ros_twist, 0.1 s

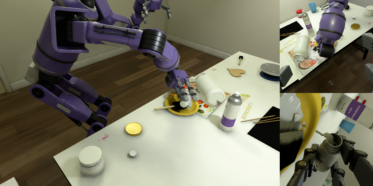R 639 -292 814, 31 -90 -31, 38 -18 91, 32. L 497 104 1086, 23 -82 -52, -96 -29 2, 128. Camera 458 -1057 1383, -5 82 -57, 100 6 0

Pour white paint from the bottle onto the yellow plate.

right_twist: {linear: {x: 0.000, y: 0.000, z: 0.000}, angular: {x: 0.00, y: 0.00, z: 0.00}}
right_gripper: {position: 0.031}
left_twist: {linear: {x: 0.000, y: 0.000, z: 0.000}, angular: {x: 0.00, y: 0.00, z: 0.00}}
left_gripper: {position: 0.128}
